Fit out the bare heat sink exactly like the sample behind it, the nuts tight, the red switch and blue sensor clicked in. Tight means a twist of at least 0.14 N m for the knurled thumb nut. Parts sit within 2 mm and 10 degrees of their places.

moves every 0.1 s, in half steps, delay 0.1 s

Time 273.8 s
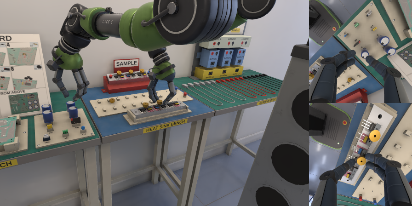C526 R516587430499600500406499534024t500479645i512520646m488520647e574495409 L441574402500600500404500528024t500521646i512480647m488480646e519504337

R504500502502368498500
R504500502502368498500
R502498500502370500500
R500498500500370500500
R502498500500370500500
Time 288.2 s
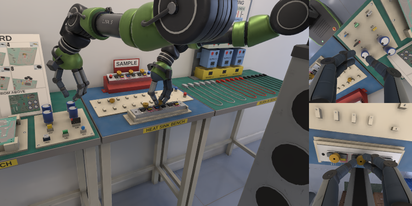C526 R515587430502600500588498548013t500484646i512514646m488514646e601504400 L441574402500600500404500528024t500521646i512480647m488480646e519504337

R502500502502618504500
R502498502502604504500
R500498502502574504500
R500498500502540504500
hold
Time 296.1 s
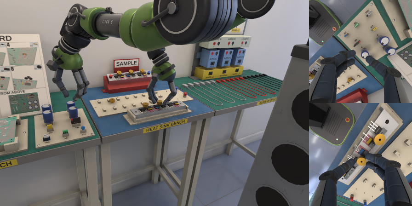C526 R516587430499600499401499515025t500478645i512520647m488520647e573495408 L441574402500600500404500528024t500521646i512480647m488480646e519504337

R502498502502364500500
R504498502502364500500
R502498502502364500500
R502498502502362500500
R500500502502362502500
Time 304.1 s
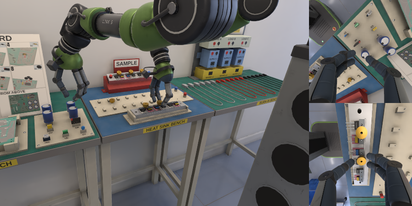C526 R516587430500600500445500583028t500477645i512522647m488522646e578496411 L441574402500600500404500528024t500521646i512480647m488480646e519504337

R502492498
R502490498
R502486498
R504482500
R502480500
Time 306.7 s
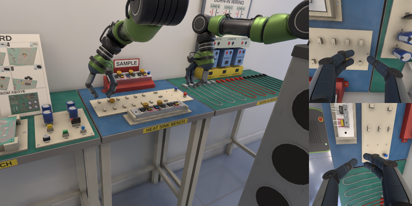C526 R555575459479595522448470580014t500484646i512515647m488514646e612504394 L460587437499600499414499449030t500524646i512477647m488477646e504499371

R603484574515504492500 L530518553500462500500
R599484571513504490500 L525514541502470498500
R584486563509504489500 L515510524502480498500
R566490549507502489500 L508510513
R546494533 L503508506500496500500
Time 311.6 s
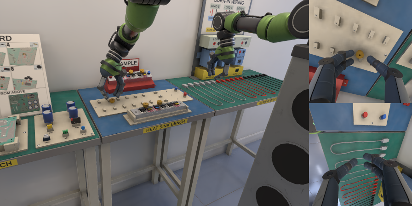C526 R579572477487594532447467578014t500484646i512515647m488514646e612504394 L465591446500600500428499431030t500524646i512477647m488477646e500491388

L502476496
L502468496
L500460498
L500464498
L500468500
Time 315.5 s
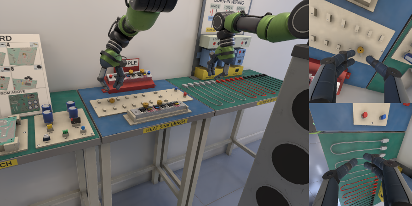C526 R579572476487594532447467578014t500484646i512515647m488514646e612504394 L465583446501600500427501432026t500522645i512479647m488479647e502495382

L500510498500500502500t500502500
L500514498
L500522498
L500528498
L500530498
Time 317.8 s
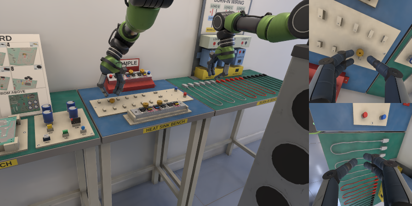C526 R579572476487594532447467578014t500484646i512515647m488514646e612504394 L465587446499600500428500431030t500524645i512477647m488477647e502493384

L500468498
hold
hold
hold
hold
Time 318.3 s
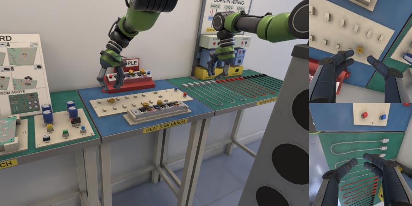C526 R579572477487594532447467578014t500484646i512515647m488514646e612504394 L465583446499600500428500431030t500524645i512477647m488477647e502494382

L502498498
hold
L502502498
L500506498
L500512500
L500518500
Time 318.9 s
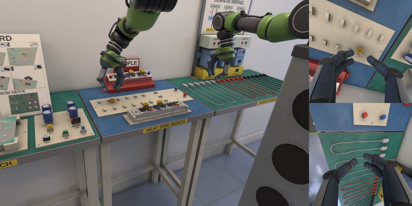C526 R579572476487594532447467578014t500484646i512515647m488514646e612504394 L465584446499600500428500431030t500524645i512477647m488477647e502494382

L502528500500500498500
L502534498
L502532498
L502524498
L502516496
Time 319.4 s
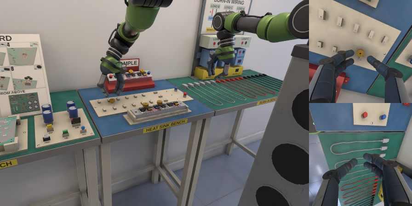C526 R579572477487594532447467578014t500484646i512515647m488514646e612504394 L465590446500600500428500431030t500524645i512477647m488477647e501491387

L502508498
L500504498
hold
L500500498
hold
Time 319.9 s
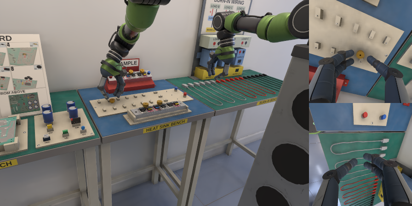C526 R579572476487594532447467578014t500484646i512515647m488514646e612504394 L465592446500600500428500431030t500524645i512477647m488477647e500491388

hold
L502494498
L502490498
L502482498
L500476498
L500466498
L500460498
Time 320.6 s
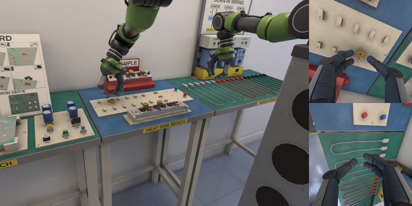C526 R579572476487594532447467578014t500484646i512515647m488514646e612504394 L465589447500600500428500431030t500524645i512477647m488477647e501493385

L502462496
L502470498
L502482498
hold
L500496498
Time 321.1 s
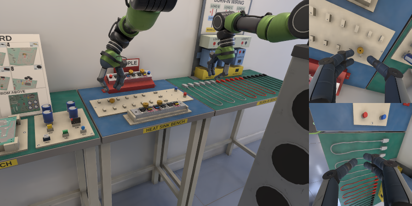C526 R579572476487594532447467578014t500484646i512515647m488514646e612504394 L466583446500600500428500431030t500524645i512477647m488477647e502494382

hold
hold
L500502498
L500506498
L500510498
L500514498
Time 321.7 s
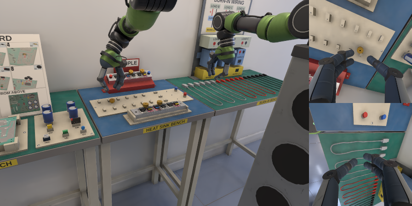C526 R579572476487594532447467578014t500484646i512515647m488514646e612504394 L465584446500600500428500431030t500524645i512477647m488477647e502494382

L500520498
L500528498
L500530498
L498528498
L500522498
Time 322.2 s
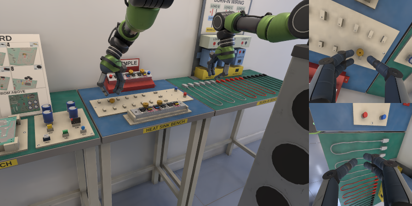C526 R579572476487594532447467578014t500484646i512515647m488514646e612504394 L465589446500600500428500431030t500524645i512477647m488477647e501492386

L500516498
L502508498
L502504498
hold
L500500498
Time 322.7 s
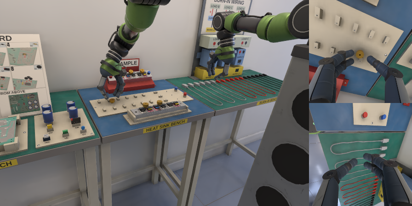C526 R579572476487594532447467578014t500484646i512515647m488514646e612504394 L465592446500600500428500431030t500524645i512477647m488477647e500491388

L500500498
hold
hold
hold
L502494498
L502490498
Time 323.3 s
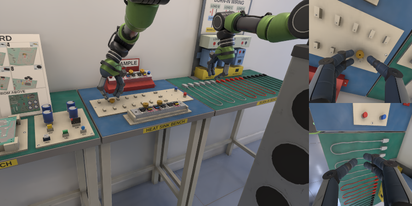C526 R579572476487594532447467578014t500484646i512515647m488514646e612504394 L465592447500600500428500431030t500524645i512477647m488477647e500491388

L502482498
L500476498
L500468496
L500460498
L502462496
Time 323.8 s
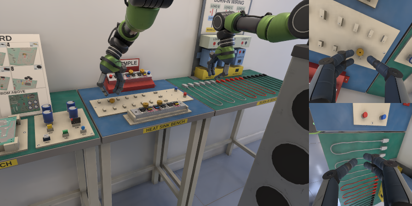C526 R579572476487594532447467578014t500484646i512515647m488514646e612504394 L465587446500600500428500431030t500524645i512477647m488477647e501493384

L500468498
L502482498
hold
hold
hold
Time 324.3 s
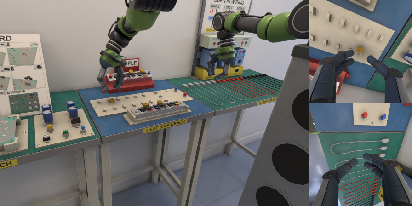C526 R579572477487594532447467578014t500484646i512515647m488514646e612504394 L465583446500600500428500431030t500524645i512477647m488477647e502494382

hold
L500502498
L500504498
L500510498
L500514498
L500522498
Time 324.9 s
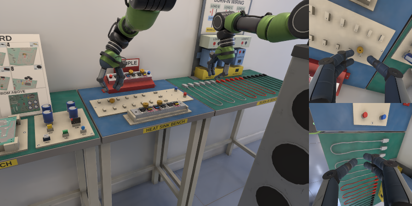C526 R579572476487594532447467578014t500484646i512515647m488514646e612504394 L465584446500600500428500431030t500524645i512477647m488477647e502494383

L502528496
L502530498502502500500
L502526498
L502520498
L502514496
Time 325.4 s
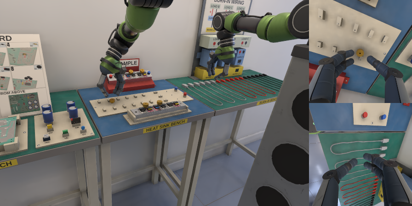C526 R579572476487594532447467578014t500484646i512515647m488514646e612504394 L465590446500600500427501432030t500524645i512477647m488477647e501492386

L500510498
hold
L500502500
hold
hold
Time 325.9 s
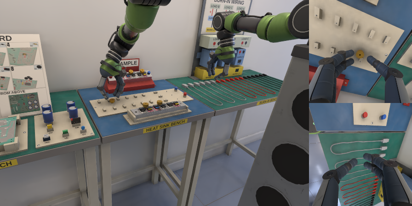C526 R579572476487594532447467578014t500484646i512515647m488514646e612504394 L465592447500600501427501432030t500524645i512477647m488477647e500491388

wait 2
L500496496
L500490496
L500482498
L502476498
L502466498
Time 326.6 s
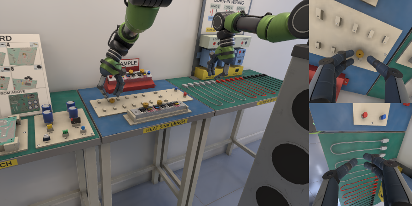C526 R579572476487594532447467578014t500484646i512515647m488514646e612504394 L465590447500600501427501432030t500524645i512477647m488477647e501492386

L502462496
L500462498
L500470498
L500480498
hold
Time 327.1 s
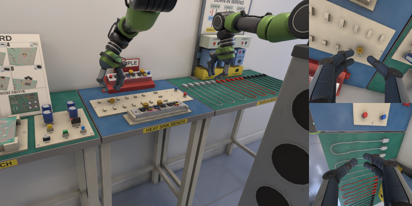C526 R579572476487594532447467578014t500484646i512515647m488514646e612504394 L465583446500600501427501432030t500524645i512477647m488477647e502495381

hold
hold
L502502500
L502506500
L502510500
L502514498498500502500
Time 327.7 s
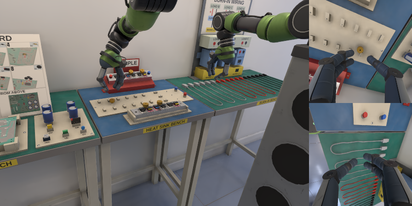C526 R579572476487594532447467578014t500484646i512515647m488514646e612504394 L465584446500600501427501432030t500524645i512477647m488477647e502494382

L500522498
L502528500
L502530500500498500500
L502528500
L502522498
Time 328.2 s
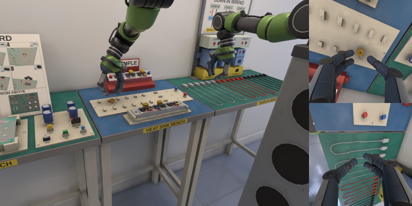C526 R579572476487594532447467578014t500484646i512515647m488514646e612504394 L465589447499600500427499431030t500524645i512477647m488477647e501492387

L500514496
L500508498
hold
L502502498
hold
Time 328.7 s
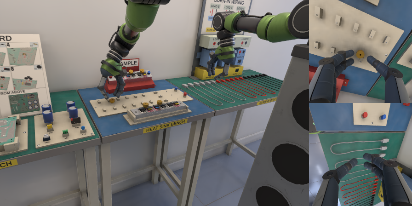C526 R579572476487594532447467578014t500484646i512515647m488514646e612504394 L465592447499600500428499431030t500524645i512477647m488477647e500490389

hold
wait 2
L500506496
L500512496
L500518496
L500520498
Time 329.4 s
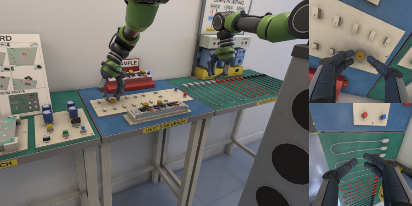C526 R579572476487594532447467578014t500484646i512515647m488514646e612504394 L465594446500600500428499431030t500524645i512477647m488477647e500489390

L502518496
L502512498
hold
hold
hold
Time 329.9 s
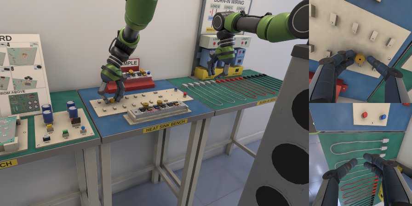C526 R579572476487594532447467578014t500484646i512515647m488514646e612504394 L465597446499600500428499431030t500524645i512477647m488477647e498486394

hold
Lt500495500i500506500m500506500
hold
Lt500495500i500506500m500506500
Lt500495500i500506499m500506499
Lt500495500i500506500m500506500
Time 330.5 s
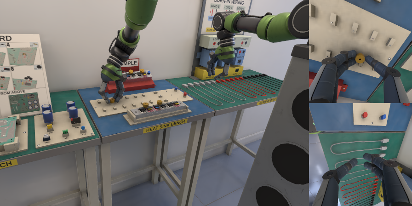C526 R579572476487594532447467578014t500484646i512515647m488514646e612504394 L465597446499600500428499431018t500519645i512483647m488484647e498486394

Lt500495500i500506500m500506500
Lt500501500i500505500m500500499
Lt500498499i500502499m500502499
Lt500494498i500504498m500504498
Lt500490496i500505497m500506498
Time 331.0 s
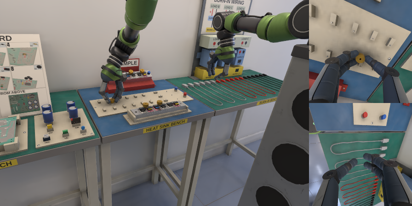C526 R579572476487594532447467578014t500484646i512515647m488514646e612504394 L465597446500600500428499431013t500517646i512487647m488486647e498486394

Lt500493497i500504498
Lt500494498
Li500505498
hold
hold
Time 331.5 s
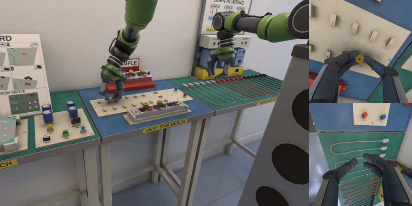C526 R579572476487594532447467578014t500484646i512515647m488514646e612504394 L465597446499600500428499431012t500516645i512487646m488486647e498486394

Lt500494498
L500494498
L500492498t500493498
L500490496i500506498m500506498
L502486496
L502480496
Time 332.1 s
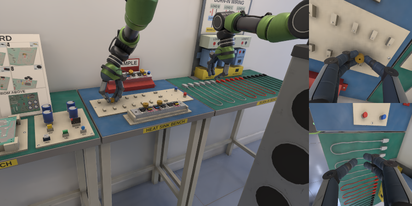C526 R579572476487594532447467578014t500484646i512515647m488514646e612504394 L465596446500600500428499431012t500515645i512487646m488486647e499488392

L502470498
L500460498t500493497
L500450498
L502444498m500507498
L502450498t500492497i500507497
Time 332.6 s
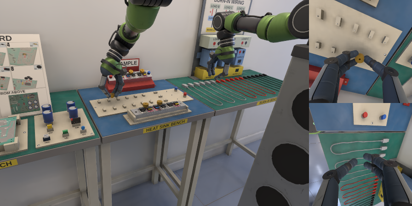C526 R579572476487594532447467578014t500484646i512515647m488514646e612504394 L465588446499600500428500431012t500515645i512487646m488486647e502493384

L502462498
L500478498
hold
hold
hold
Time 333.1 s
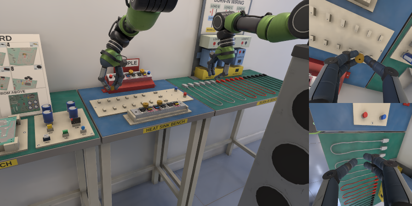C526 R579572476487594532447467578014t500484646i512515647m488514646e612504394 L465582446499600500428499431011t500515645i512487646m488487647e502495382

hold
B499500500
B493503500
B483507500
B479509500
B485507501
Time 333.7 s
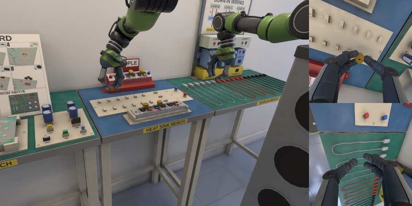C526 R580572473487594531447467578014t500484646i512515647m488514646e613504388 L466583443500600499428499431011t500515645i512487646m488487647e503495375

hold
hold
hold
L501504510
hold
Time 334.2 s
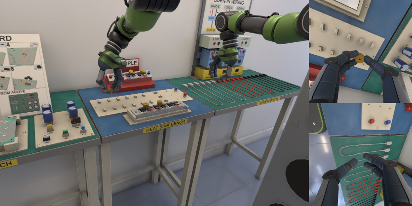C526 R579572469487594531447467578014t500484646i512515647m488514646e612504387 L465582439500600500428499431011t500515645i512487646m488487647e503494374

hold
hold
hold
hold
hold
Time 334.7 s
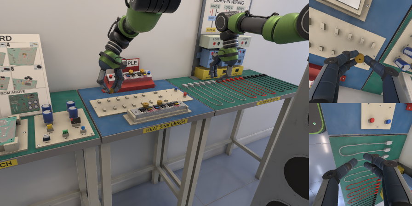C526 R580571468487594532447466578014t500484646i512515647m488514646e613504386 L466582438499600500428500431011t500515645i512487646m488487647e503495374

hold
hold
L502496496
L502494496
L502492496
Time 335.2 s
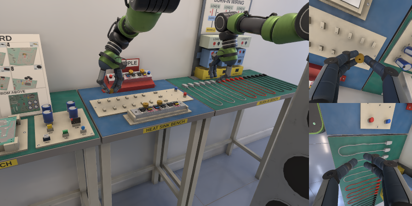C526 R580572469487594532447467578014t500484646i512515647m488514646e613504386 L466582439499600500428499431011t500515645i512487646m488487647e503495374

L500490498
L502490500500496500500
L506490499500492500500
L512494499500482500500
L518496498500472500500t500493498i500507498m500508497
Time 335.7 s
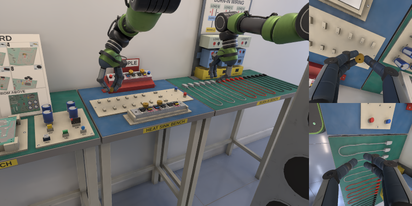C526 R580572469487594532447467578014t500484646i512515647m488514646e613504387 L466580439500600500430500429011t500515645i512487646m488487647e503495374

L528498497500454500500
L538498498502438500500
L548498498508422501500
L554498498514410500500
L558498495520404500500
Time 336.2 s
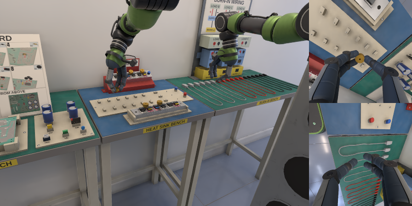C526 R580572469487594532447467578014t500484646i512515647m488514646e613504386 L474580439498600503465502406011t500516645i512487646m488487647e504494375

L560496493524402497500
L560496495521402493500
L560498497513402488500
L558502499498402484500
L559504501486402484500
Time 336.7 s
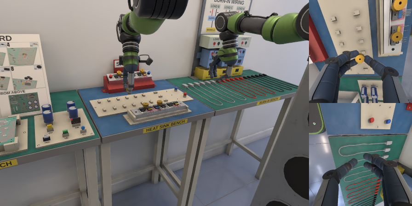C526 R580572469487594532447467578014t500484646i512515647m488514646e613504387 L486580438495599513537514408011t500516645i512487646m488487647e506498367

L559504503482400484500
L559504503482400488500
L561502501489400491500
L560500497495400495500
L560500497500400496500
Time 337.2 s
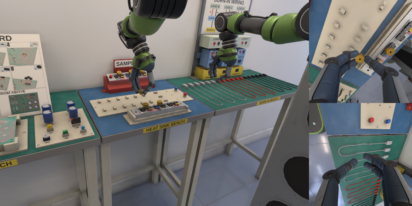C526 R580572469487594531447467578014t500484646i512515647m488514646e613504386 L499581439499600499590501457011t500516645i512487646m488487647e507498366

L560500497502400498500
L560500499504400500500
L558502499504400500500
L558502499504400500500
L558500499502400500500
